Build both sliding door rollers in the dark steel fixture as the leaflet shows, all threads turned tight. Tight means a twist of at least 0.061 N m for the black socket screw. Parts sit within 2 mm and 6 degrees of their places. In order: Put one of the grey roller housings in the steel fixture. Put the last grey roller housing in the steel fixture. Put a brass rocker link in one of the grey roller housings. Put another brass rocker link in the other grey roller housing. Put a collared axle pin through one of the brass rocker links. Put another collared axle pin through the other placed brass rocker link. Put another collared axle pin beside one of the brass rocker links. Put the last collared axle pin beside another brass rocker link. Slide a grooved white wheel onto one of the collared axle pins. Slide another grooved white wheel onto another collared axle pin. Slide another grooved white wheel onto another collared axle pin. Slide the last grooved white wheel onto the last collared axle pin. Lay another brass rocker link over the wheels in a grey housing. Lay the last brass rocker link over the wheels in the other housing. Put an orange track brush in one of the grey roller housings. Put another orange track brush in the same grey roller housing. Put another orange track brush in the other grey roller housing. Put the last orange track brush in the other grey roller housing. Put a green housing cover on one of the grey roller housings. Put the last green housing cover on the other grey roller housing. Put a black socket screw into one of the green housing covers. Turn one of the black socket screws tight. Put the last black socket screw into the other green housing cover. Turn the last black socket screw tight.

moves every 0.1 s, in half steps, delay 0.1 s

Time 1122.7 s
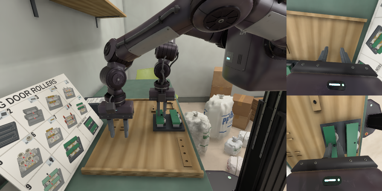C522 R518589405500600500600500501015e538486468 L475585361500600500400500506040e533487323

R503498501498388501500e508468483
R503498501498388501500
R501498502500386500500
R501500502500386500500e510470475
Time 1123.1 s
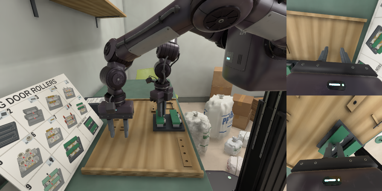C522 R518589405500600500563500577015e540478464 L475585361500600500400500506040e533487323

R503498501500388500500
R504498502500388500500
R504498502500388500500e506488487
R501498502498388501500e501500497
